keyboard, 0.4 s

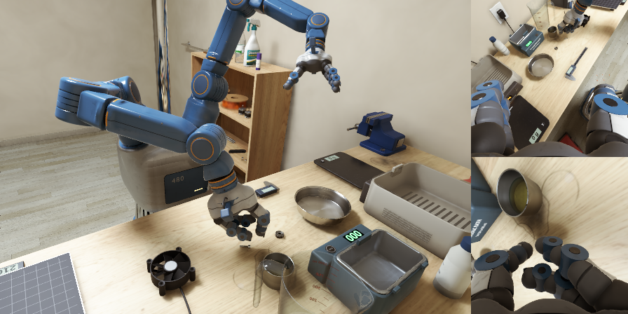R 48 444 501, 42 89 -17, -90 43 5, 0, tips 0 -34 116, 15 -8 109, -15 -19 88. L 244 192 884, -13 67 -73, -95 14 29, 115, tips 0 72 116, 15 -71 117, -15 -71 117. Camera 495, 3 46 89, 100 -6 0

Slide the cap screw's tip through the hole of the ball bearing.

R> d2 r2 w3 e16 l1
